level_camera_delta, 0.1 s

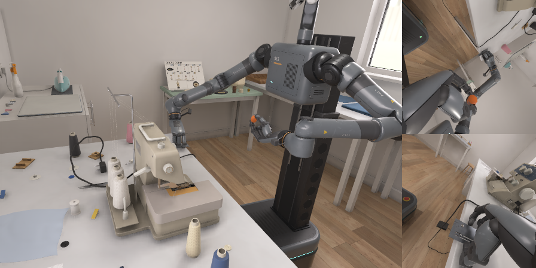R -74 572 1203, 1 100 -1, 26 -1 -97, 23, tips 17 19 108, 26 73 109, 6 44 72, -13 40 64. L 236 326 964, -44 -56 70, 21 -83 -52, 6, tips 17 -31 123, 25 -62 124, 6 -45 64, -14 -43 56. Base. Camera 1312, 2 38 92, 100 -6 0

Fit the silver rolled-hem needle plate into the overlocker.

R500497500500500500485t501510498i499491496m500500497r500500497 L500500500500500500494t503488497i499512496m500500500r500500500 B500500500
